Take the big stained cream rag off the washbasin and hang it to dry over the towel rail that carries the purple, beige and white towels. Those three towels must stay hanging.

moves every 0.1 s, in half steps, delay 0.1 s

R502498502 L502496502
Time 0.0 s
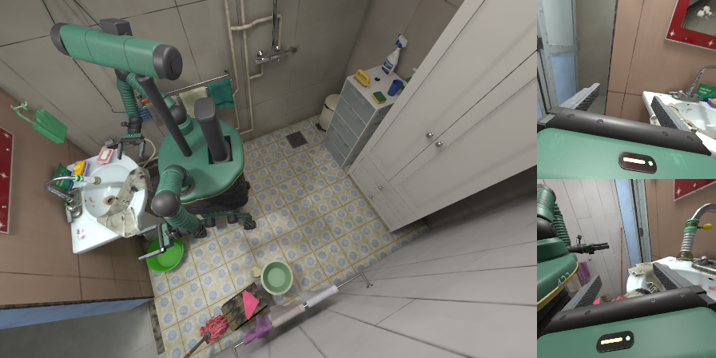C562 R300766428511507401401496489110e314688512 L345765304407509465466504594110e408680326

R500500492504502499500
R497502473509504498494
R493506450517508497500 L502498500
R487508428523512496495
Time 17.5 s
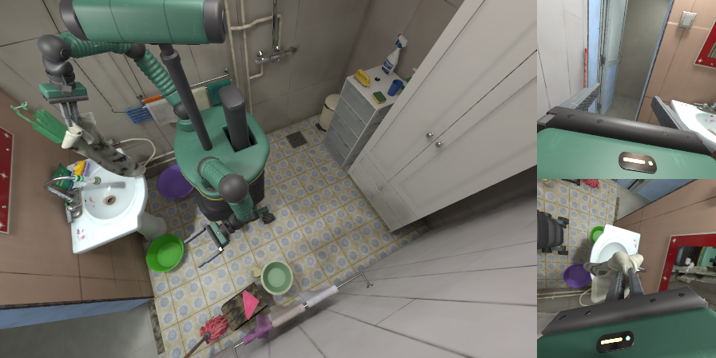C562 R322660392465588466448452429012e366638480 L433740290423510437437504577110e491655334

B437523576
B438523575
B440523572
B444521567
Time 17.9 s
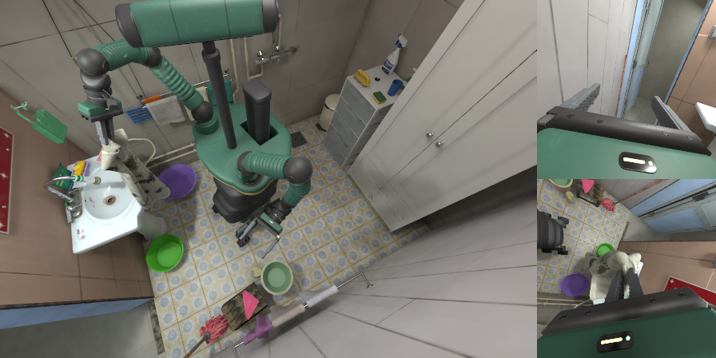C562 R363659373474587459466452419011e384638468 L494739299440510421421504561110e540654355

B449519562
B455518555
B462516546
B470513537
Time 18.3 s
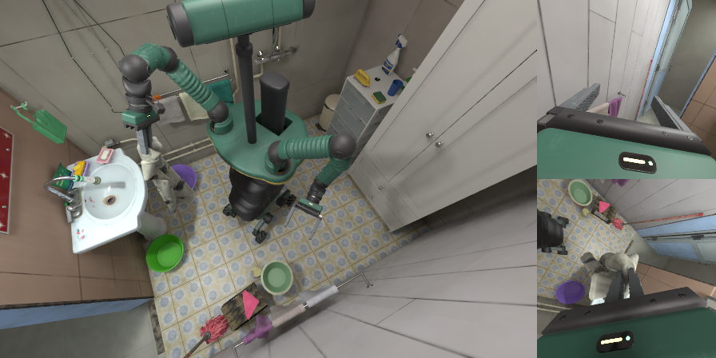C562 R398659365482587455481452415011e399639463 L540739317455509411411504545110e572654378

B478509528
R492500499500498498500 B486506517
B495503508
B500505507
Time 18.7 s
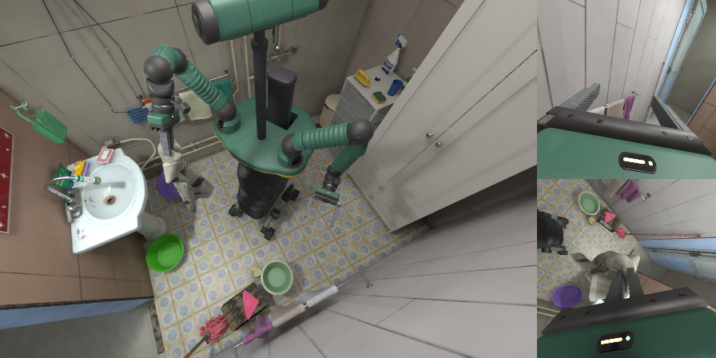C562 R412659364486587453487452413011e405639461 L557739326462509408408504538110e583654387

B502512514
R501500496 B503523525
B504533536
B505541546
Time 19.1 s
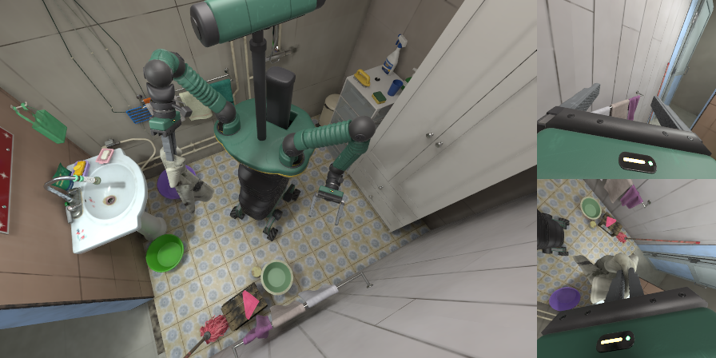C562 R418660355490587452492452413011e411638448 L566738326468509406406505533110e594655387

R524494490501500504500 B505548554
B505554562
B505559568
B505562573
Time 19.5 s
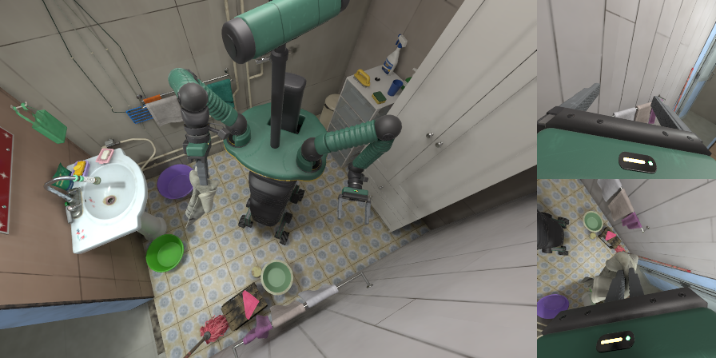C562 R457660329497588452508452413011e433638418 L607739326485510402401504516110e623655393

B505565576
B505567577
B505567577
B505566576
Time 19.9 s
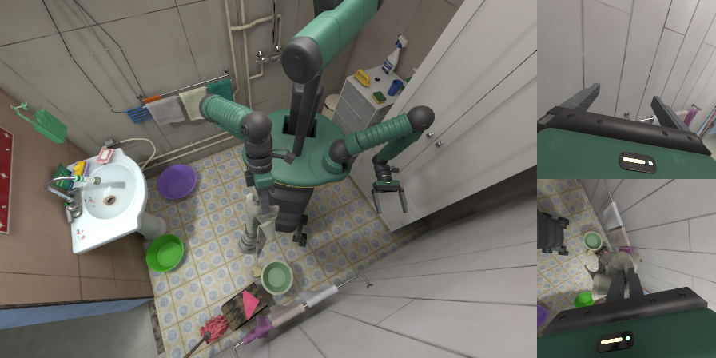C562 R509660307508588452528452417011e464638388 L656739339508510401400505492110e656654408

B505563573
B505559568
B505553561
B504547554
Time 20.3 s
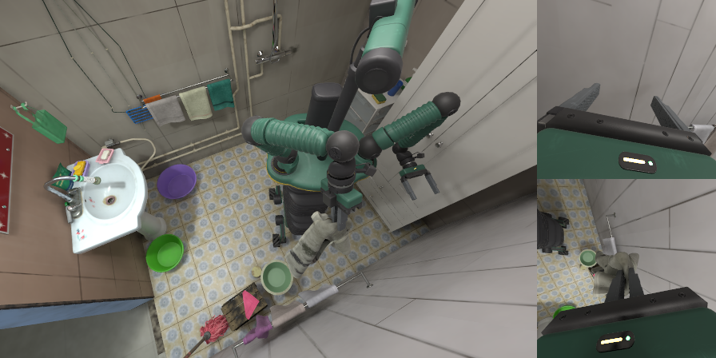C562 R563660298518588455545452425011e499638368 L699740361529510405404504471110e682654427

B504540546
B503531536
B503522526
B502513516
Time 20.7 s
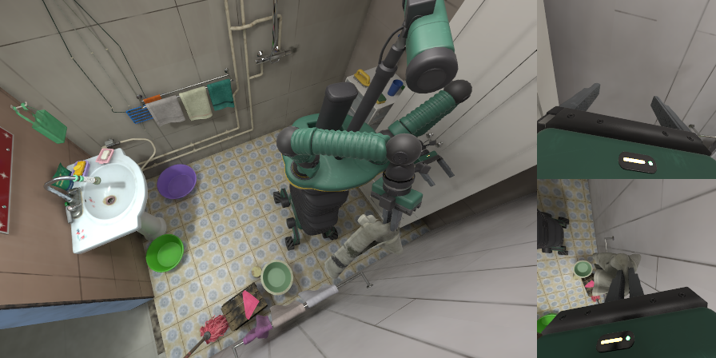C562 R595659298524588458555452431011e519639360 L722740379541510409409504459110e694654440

hold
hold
hold
hold
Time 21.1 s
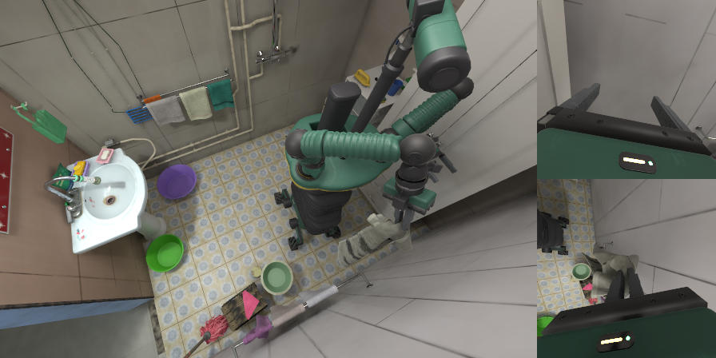C562 R598659298525587458556452432011e520639359 L723739381543510410410504457110e695654441

hold
hold
hold
hold
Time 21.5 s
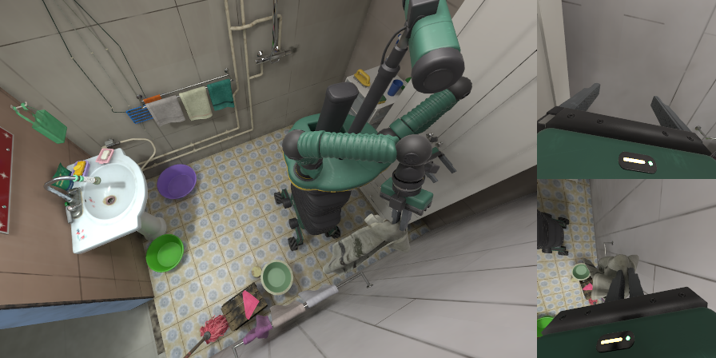C562 R598659298525588458556452432011e522638359 L723739381543510410410504457110e696655441

hold
hold
hold
hold
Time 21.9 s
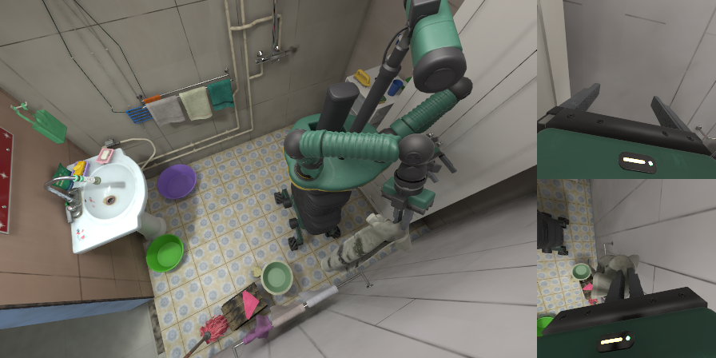C562 R598659298525587458556452432011e521638359 L723739381543510410410504457110e696655441

hold
hold
hold
hold
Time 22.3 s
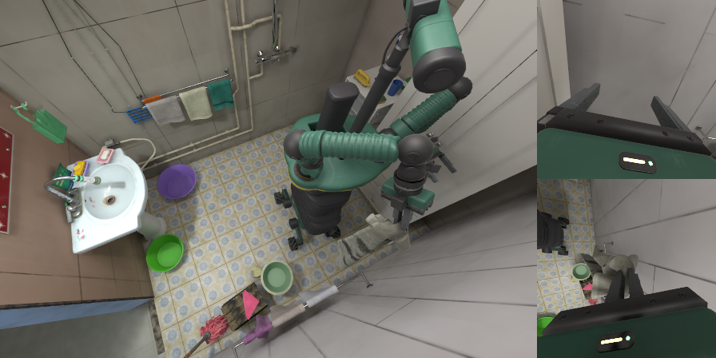C562 R598659298525587458556452432011e521638359 L724739381543510410410504457110e696655441

hold
hold
hold
hold
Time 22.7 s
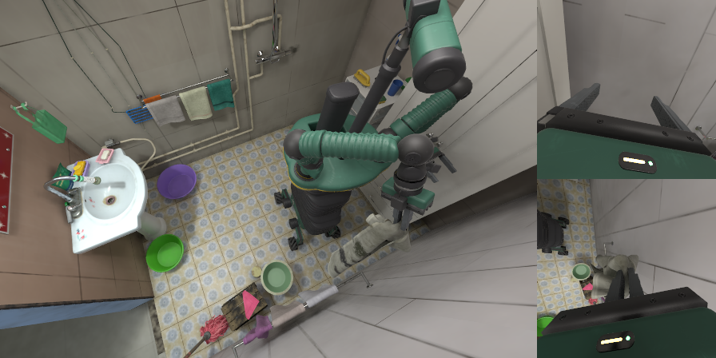C562 R598659298525587458556452432011e521638359 L723739381543510410410504457110e696655441

hold
hold
hold
hold
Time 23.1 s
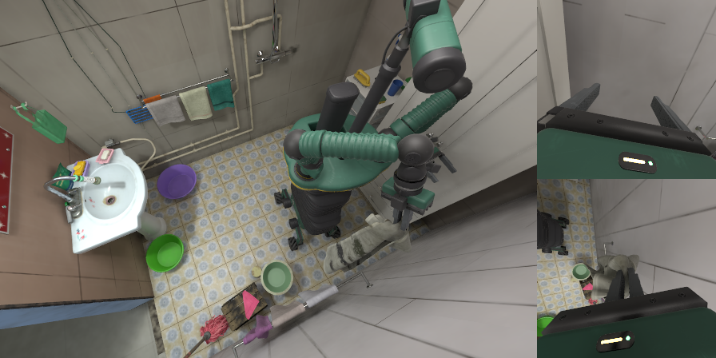C562 R598659298525587458556452432011e521638359 L723739381543510410410504457110e696655441

hold
hold
hold
hold
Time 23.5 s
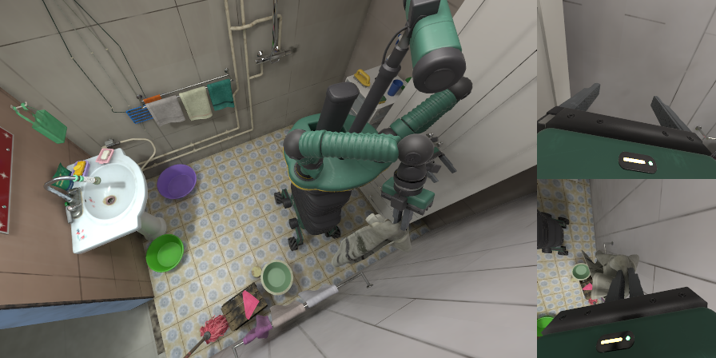C562 R598659298525587458556452432011e521638359 L723739381543510410410504457110e696655441

hold
hold
hold
hold
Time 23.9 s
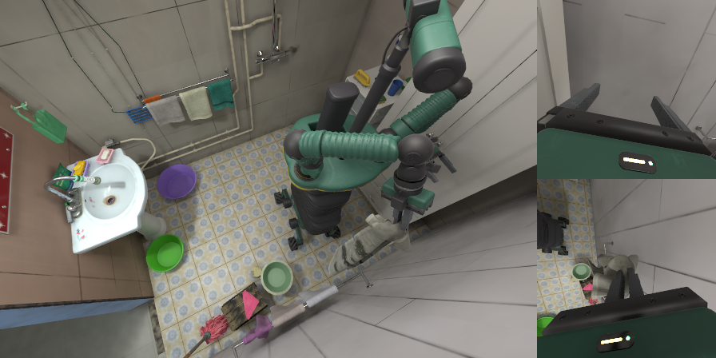C562 R598659298525587458556452432011e521638359 L723739381543510410410504457110e696655441

hold
hold
hold
hold
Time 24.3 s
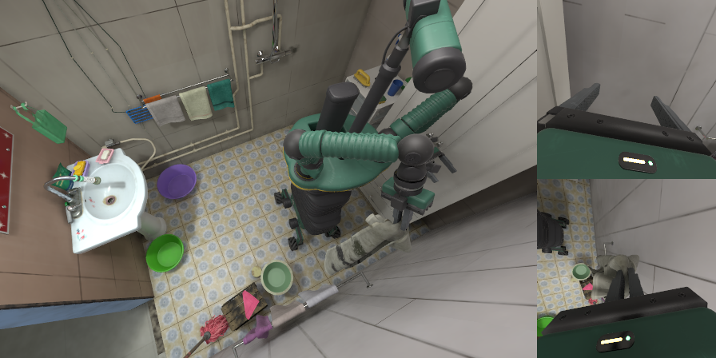C562 R598659298525587458556452432011e521638359 L723739381543510410410504457110e696655441

hold
hold
hold
hold
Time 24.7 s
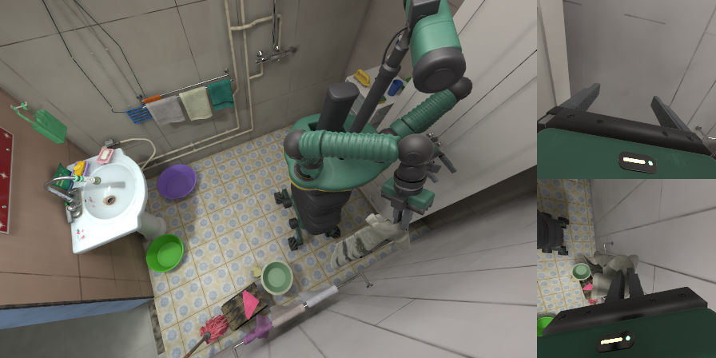C562 R598659298525587458556452432011e521638359 L723739381543510410410504457110e696655441

hold
hold
hold
hold
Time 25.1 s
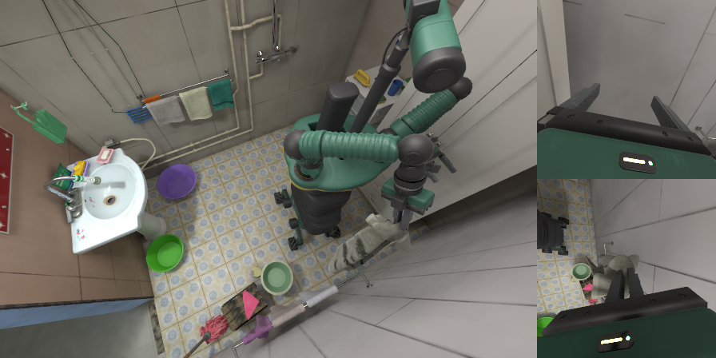C562 R598659298525587458556452432011e521638359 L723739381543510410410504457110e696655441

hold
hold
hold
hold
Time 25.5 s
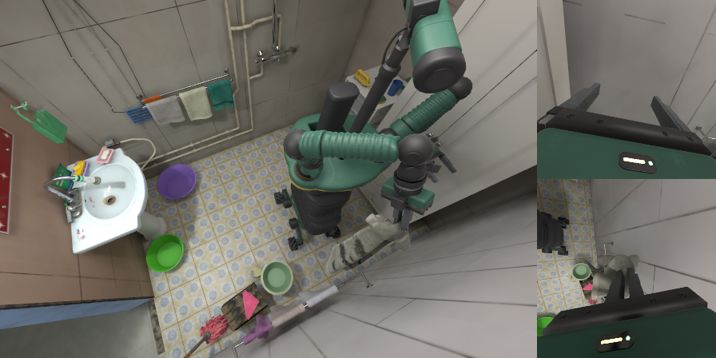C562 R598659298525587458556452432011e521638359 L723739381543510410410504457110e696655441

hold
hold
hold
hold
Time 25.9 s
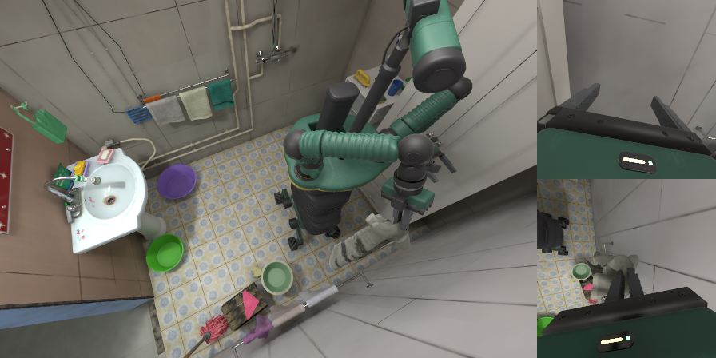C562 R598659298525587458556452432011e521638359 L723739381543510410410504457110e696655441

hold
hold
hold
hold
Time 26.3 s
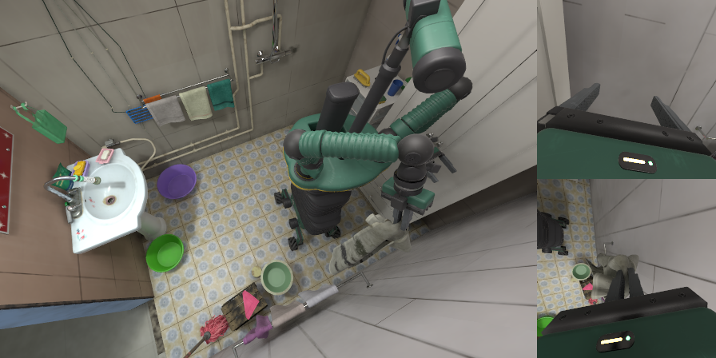C562 R598659298525587458556452432011e521638359 L723739381543510410410504457110e696655441

hold
hold
hold
hold
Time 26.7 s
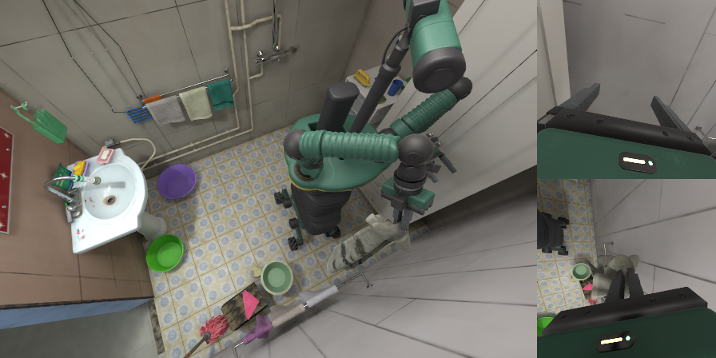C562 R598659298525587458556452432011e521638359 L723739381543510410410504457110e696655441

hold
hold
hold
hold
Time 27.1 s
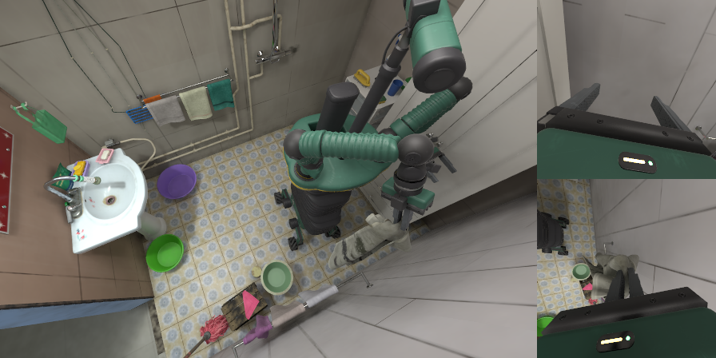C562 R598659298525587458556452432011e521638359 L723739381543510410410504457110e696655441

hold
hold
hold
hold
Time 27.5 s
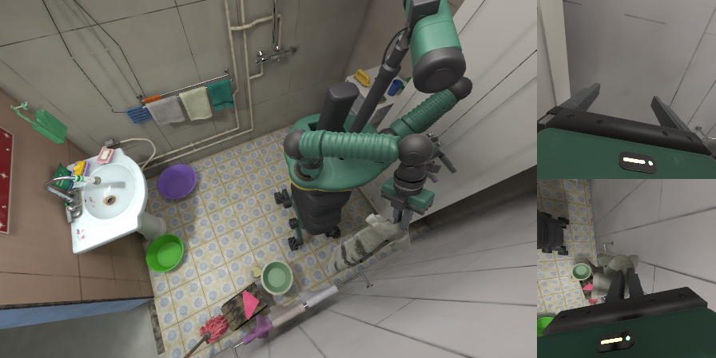C562 R598659298525587458556452432011e521638359 L723739381543510410410504457110e696655441

hold
hold
hold
hold
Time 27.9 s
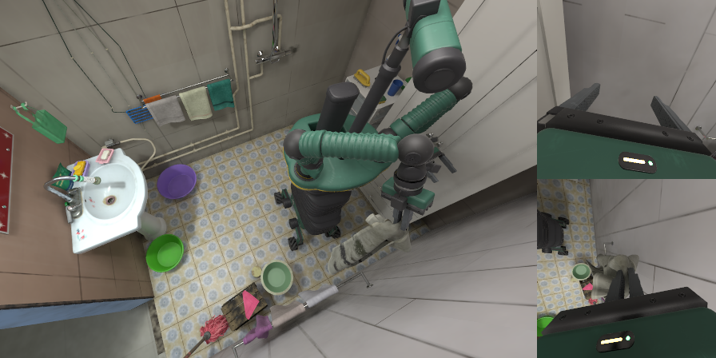C562 R598659298525587458556452432011e521638359 L723739381543510410410504457110e696655441

hold
hold
hold
hold
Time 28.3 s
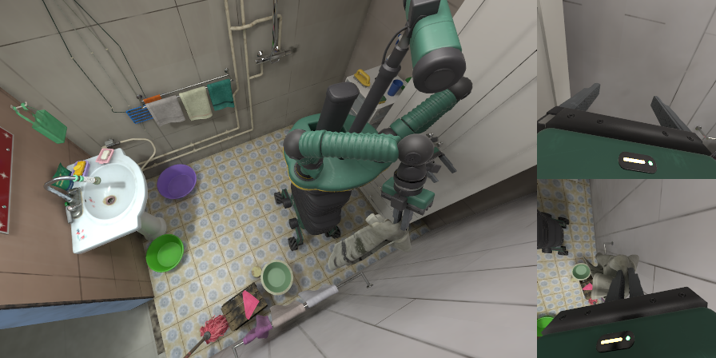C562 R598659298525587458556452432011e521638359 L723739381543510410410504457110e696655441

hold
hold
hold
hold
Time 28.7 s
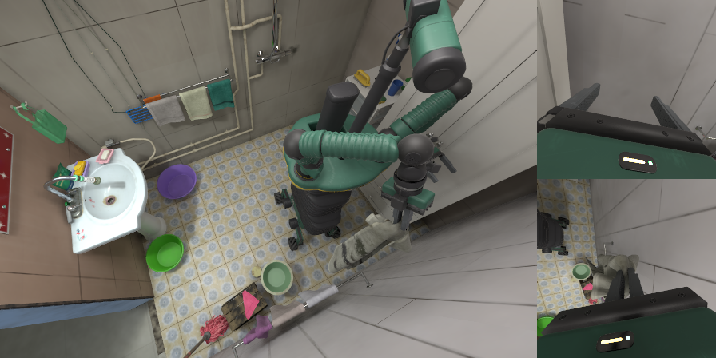C562 R598659298525587458556452432011e521638359 L723739381543510410410504457110e696655441

hold
hold
hold
hold
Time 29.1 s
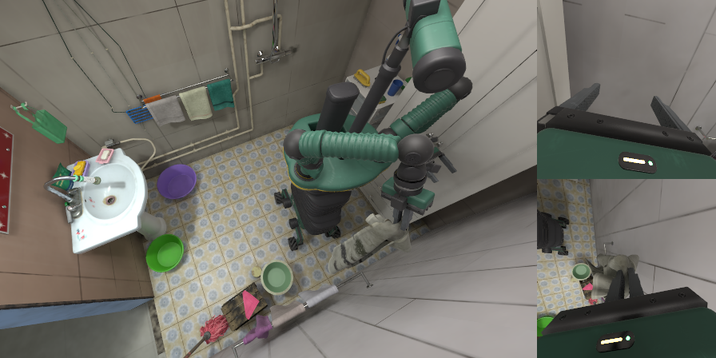C562 R598659298525587458556452432011e521638359 L723739381543510410410504457110e696655441

hold
hold
hold
hold
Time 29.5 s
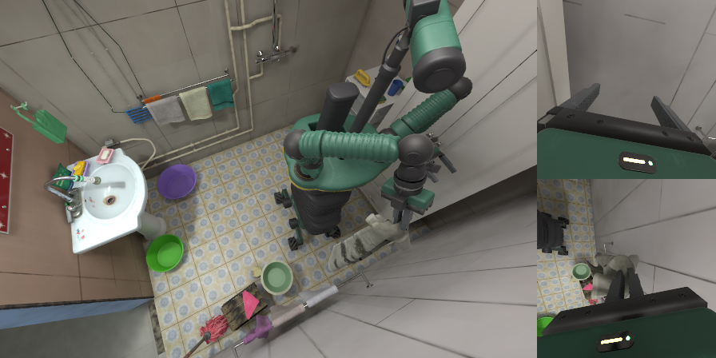C562 R598659298525587458556452432011e521638359 L723739381543510410410504457110e696655441

hold
hold
hold
hold
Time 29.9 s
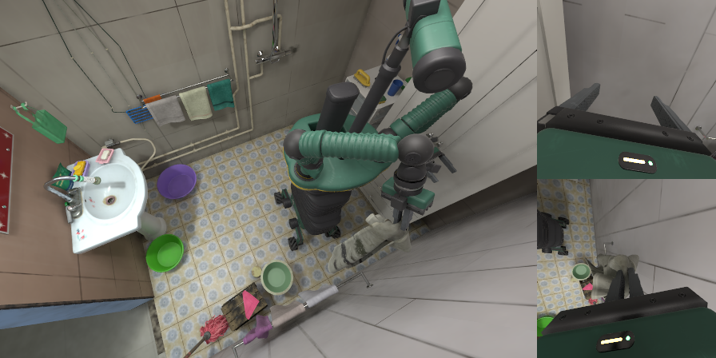C562 R598659298525587458556452432011e521638359 L723739381543510410410504457110e696655441

hold
hold
hold
hold
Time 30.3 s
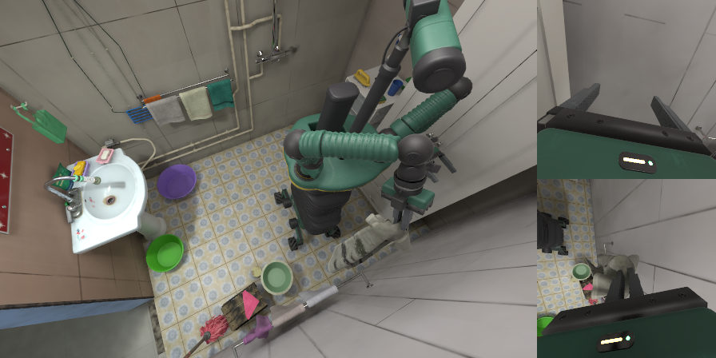C562 R598659298525587458556452432011e521638359 L723739381543510410410504457110e696655441

hold
hold
hold
hold
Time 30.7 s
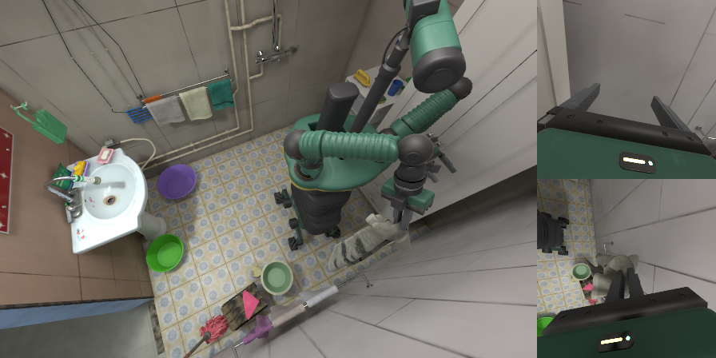C562 R598659298525587458556452432011e521638359 L723739381543510410410504457110e696655441

hold
hold
hold
hold
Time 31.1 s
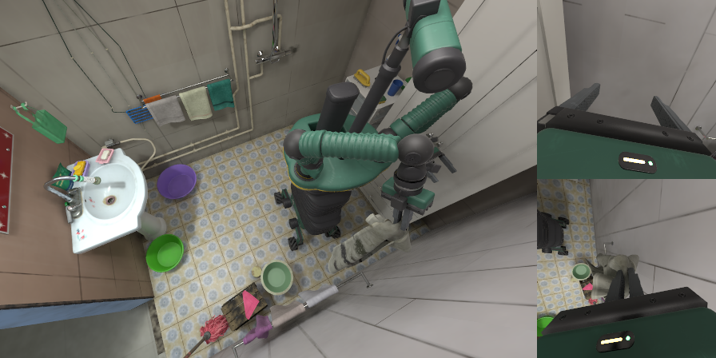C562 R598659298525587458556452432011e521638359 L723739381543510410410504457110e696655441

hold
R504498491497494504500
R511498476495488505500
R518500461494480509500
